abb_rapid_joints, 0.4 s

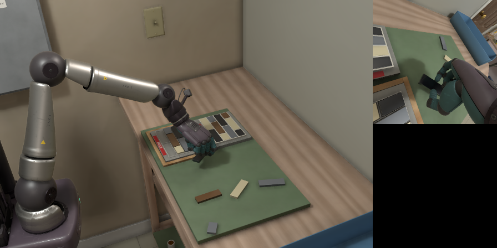R joints -53 28 -42 97 -21 43 73, 570 96 59, 1 -1 -100, 75 -66 2, 10, tips 17 29 107, 18 64 108, 7 44 65, -10 41 58, -21 41 52. Torso joints 560. Base. Camera 344 -1052 969, 13 82 -56, 98 -20 -7
MoveAbsJ [-52.9,28.3,-41.6,96.6,-20.7,42.7,72.8], vmax, fine, tool0;
g_MoveTo 10.4;
Set_thumb [17.3,28.5,106.9];
Set_index [17.5,63.9,108.3];
Set_middle [6.5,43.9,64.9];
Set_ring [-9.6,40.7,57.8];
Set_little [-21.4,40.7,52.5];
Set_torso [559.7];
Set_base [0.0,0.0,0.0];

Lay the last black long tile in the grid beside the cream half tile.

MoveAbsJ [-60.2,18.1,-40.1,108.1,-29.3,31.8,66.4], vmax, fine, tool0;
g_MoveTo 0.0;
Set_thumb [17.4,35.1,103.7];
Set_index [18.6,56.7,105.1];
Set_middle [6.5,45.0,62.5];
Set_ring [-10.4,41.5,56.5];
Set_little [-21.3,41.3,51.1];
Set_base [-0.1,0.1,0.0];
